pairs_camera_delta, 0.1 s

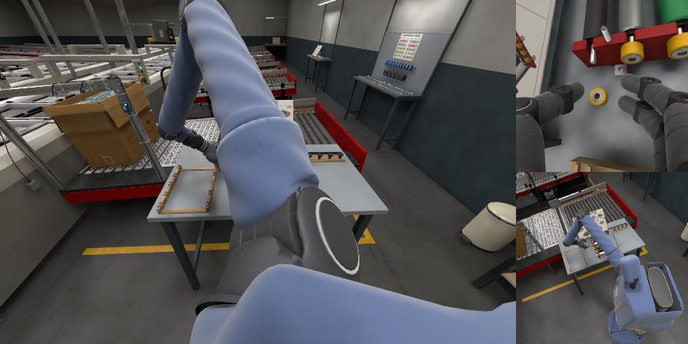R -141 -50 1019, 62 39 68, 4 85 -52, 44, tips 0 -34 177, 15 32 178, -15 32 178. Base. Head -74 37. Camera 653, 0 -80 -60

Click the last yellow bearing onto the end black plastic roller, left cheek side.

position x=+0 y=-5 z=+8 rotation rx=-8.0 ry=-9.2 rz=-15.2 grip=+1 index index_x=+0 index_y=+0 index_z=+0 middle middle_x=+0 middle_y=+0 middle_z=+0 | base forward=+0 left=+0 turn_left=+0.0 | head pan=+0.1 tilt=+0.0
